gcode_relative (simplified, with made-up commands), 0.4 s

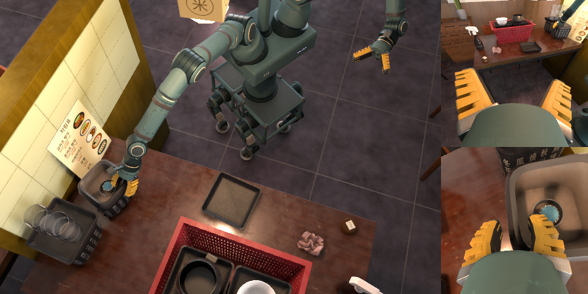R 253 -903 140, 18 -64 -74, -96 -28 0, 44. L 502 99 304, 25 -94 -25, -96 -21 -17, 87. Camera 911 -883 1488, -37 25 -89, 61 79 -4

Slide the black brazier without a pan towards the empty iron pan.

T1 G91 G1 X-0.2 Y-0.2 Z0.0 A0.0 B0.0 C0.0 S0.0
